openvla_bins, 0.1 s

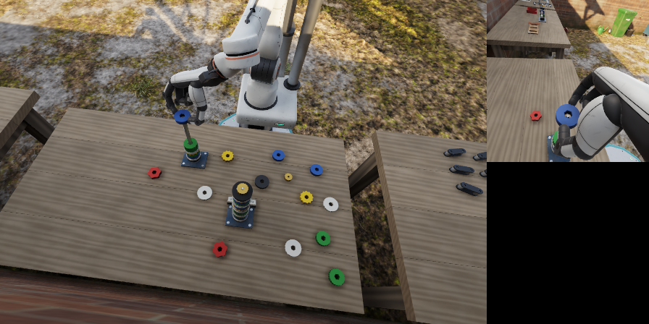R -195 -141 740, -27 74 61, -83 -51 25, 28, tips 23 33 157, 23 101 159, 9 64 89, -14 61 80, -31 59 73. Base. Camera 853, 4 -49 -87

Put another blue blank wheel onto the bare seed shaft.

128 131 134 128 128 128 23 128 128 128 128 128 128 128 128 128 128 128 128 128 128 128 128 128 128
